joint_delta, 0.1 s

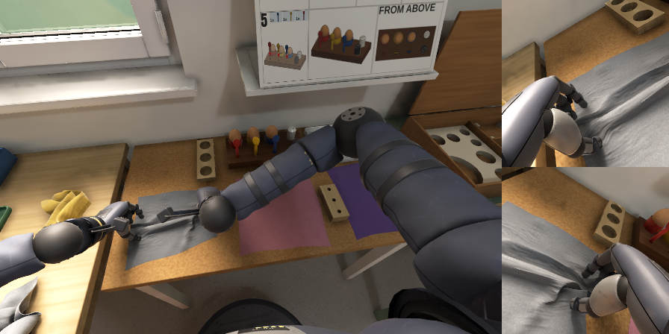R joints 77 10 -116 108 -153 73 -56, 434 73 16, 0 21 -98, 100 0 0, 22, tips 15 21 127, 15 72 128, 6 44 73, -10 40 65, -21 39 59. L joints 56 74 -96 124 20 -41 86, 428 256 15, 0 -21 -98, -100 0 0, 33, tips 15 -13 125, 15 -78 125, 6 -44 74, -10 -40 66, -21 -39 60. Torso joints 665. Base. Head -10 52. Camera 123 -13 609, 61 -11 -79, -17 -98 0

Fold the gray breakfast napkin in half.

R497499497495499498500551t500463495i500537494m500500500r500500500l500500500 L497498499497494502504497t499499500i500502500m500500500r500500499l500500500
